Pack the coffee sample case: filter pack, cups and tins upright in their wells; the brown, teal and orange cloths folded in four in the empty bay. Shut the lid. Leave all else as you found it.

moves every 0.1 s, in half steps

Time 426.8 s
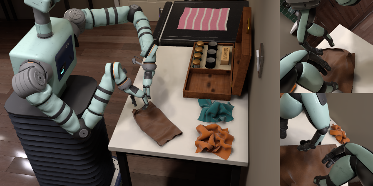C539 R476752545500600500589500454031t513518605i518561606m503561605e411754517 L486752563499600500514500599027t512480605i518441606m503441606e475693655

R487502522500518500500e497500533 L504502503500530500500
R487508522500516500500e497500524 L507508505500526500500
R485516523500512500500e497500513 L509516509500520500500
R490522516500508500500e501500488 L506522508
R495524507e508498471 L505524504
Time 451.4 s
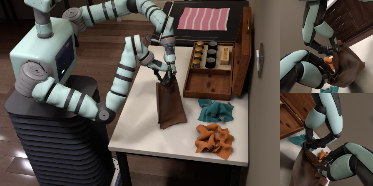C539 R504713535499600500598501482000t517537603i519549606m503544604e443721502 L513713550500600500479500598000t509459601i519454604m502451606e478672639

R523452493499478498500e518448466 L513452498502476499500
R525454496500474500500e517452476 L510456502500474500500
R526458498502474499500e512460489 L509458504499472498500
R524462499502476499500e512470501 L510460506499472498500
R521462498502478499500 L507462505500474500500
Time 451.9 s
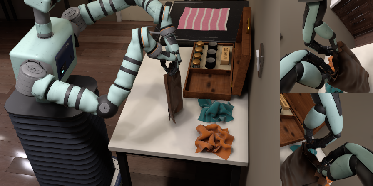C539 R512702534499600500600501505000t517537603i519549606m503544604e448709497 L516702551500600500455500589000t509459601i519454604m502451606e476662639

R515470499499482498500 L505472504500480500500
R509480500499488498500 L504480503500486500500
R503490501 L501490502
hold
hold
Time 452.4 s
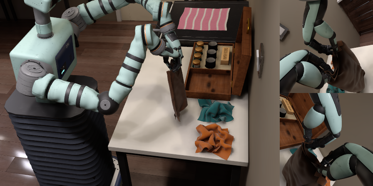C539 R514699534500600500599500512000t517537603i519549606m503543604e449705498 L517699551500600500447500585000t509459601i519454604m502451606e475658638

hold
hold
R496496500 L496496500
R494496501
L496498502
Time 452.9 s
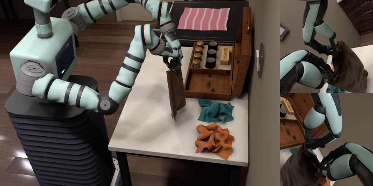C539 R514699534500600500599500512000t517537603i519549606m503543604e449705498 L517698551500600500447500585000t509459601i519454604m502451606e475658638

hold
hold
hold
R497496499500498500500
hold
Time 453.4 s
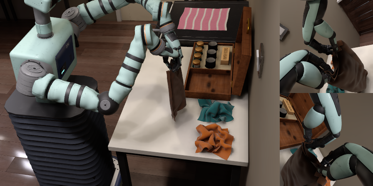C539 R514699534500600500599500513000t517537603i519549606m503543604e449705498 L517699551500600500447500585000t509459601i519454604m502451606e475658638

hold
hold
hold
hold
hold
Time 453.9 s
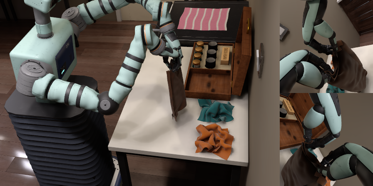C539 R514699534500600500599500513000t517537603i519549606m503543604e449705498 L517699551500600500447500585000t509459601i519454604m502451606e475658638

hold
hold
hold
hold
hold
R500494500 L502492499
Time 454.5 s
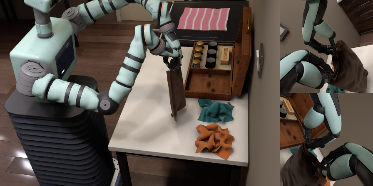C539 R514699534500600500599500513000t517537603i519549606m503543604e449705498 L517699551500600500447500585000t509459601i519454604m502451606e475658638

R504490498 L505490497
R510486497 L510486497
R513482495 L514482497
R515480494 L516480496
R514482497 L513482495
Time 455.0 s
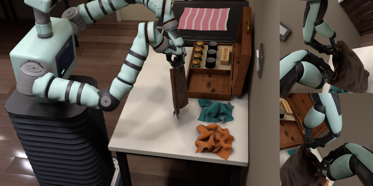C539 R518695533499600500599501513000t517537603i519549606m503543604e450701499 L521695550500600500447499585000t509459601i519454604m502451606e476658635

R510486497 L512486496
R505488497 L505490497
L502492499
hold
hold
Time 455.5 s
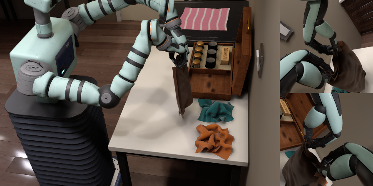C539 R520694533500600500599500513000t517537603i519549606m503543604e451699500 L523693550500600500447500585000t509459601i519454604m502451606e476658633

hold
hold
B500501500
B503507500
R498496501 L496498502 B507518499
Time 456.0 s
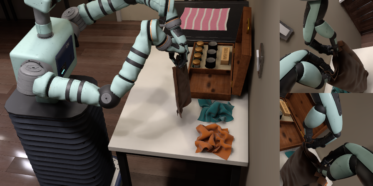C539 R520693533500600500599500513000t517537603i519549606m503543604e452699501 L524693550500600501447500585000t509459601i519454604m502451606e476658634

B511530499
B514541499
B517549499
B520555499
B521557499
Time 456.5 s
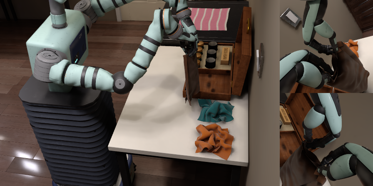C539 R534694555500600500599500513000t517537603i519549606m503543604e465699522 L537694572500600500448500585000t509459601i519454604m502451606e490658655

B520557498
B520555498
B518551499
B515543499
B512534499
